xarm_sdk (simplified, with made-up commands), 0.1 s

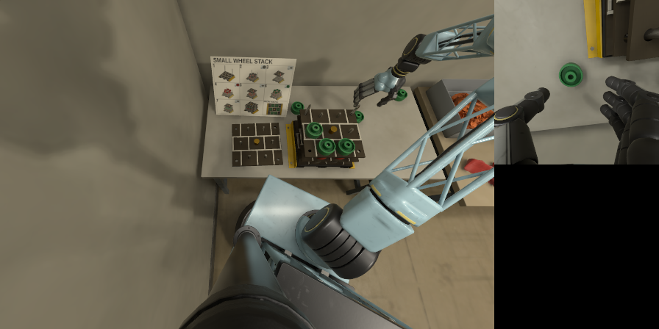R 807 -64 149, 0 2 -100, -27 96 2, 100, tips 0 -62 176, 30 60 178, 0 61 178, -30 60 178. Base. Camera -13 226 868, 29 15 -94, 45 -89 0
arm.set_servo_cartesian([806.7, -64.2, 149.4, 179.1, 0.2, -164.5])
arm.set_gripper_position(557)
arm.move_thumb(0.0, -62.2, 175.7)
arm.move_index(30.3, 59.9, 177.6)
arm.move_middle(0.0, 60.9, 178.2)
arm.move_ring(-30.3, 59.9, 177.9)
base.move(0.0, 0.0, 0.0)

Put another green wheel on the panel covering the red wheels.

arm.set_servo_cartesian([804.5, -79.4, 105.6, 179.6, 0.4, -169.2])
arm.move_thumb(0.0, -63.1, 175.7)
arm.move_index(30.3, 59.7, 177.5)
arm.move_middle(0.0, 60.5, 178.2)
arm.move_ring(-30.3, 59.7, 177.9)
base.move(-0.1, 0.0, 0.0)
